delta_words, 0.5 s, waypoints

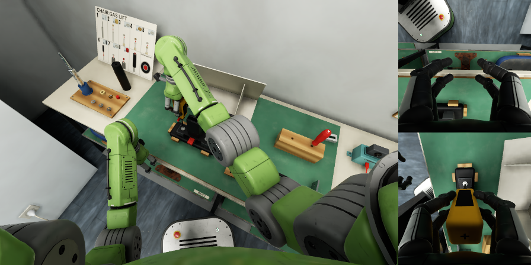R -78 589 460, 0 100 -1, 46 1 89, 31, tips 19 -22 146, 18 24 146, -18 26 146, -18 -25 146. L -234 738 280, 0 100 0, -89 0 46, 46, tips 18 31 147, 18 -31 147, -18 -31 147, -18 31 146. Base. Camera 816, 0 86 50, 100 0 0

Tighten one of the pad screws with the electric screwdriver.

R down 5 near 1 tipaway 0 close 15t499531485i502455474m502452471r502547471 L right 0 tipaway 0 open 1t500500500i500499500m500499500r500501500 B500500500
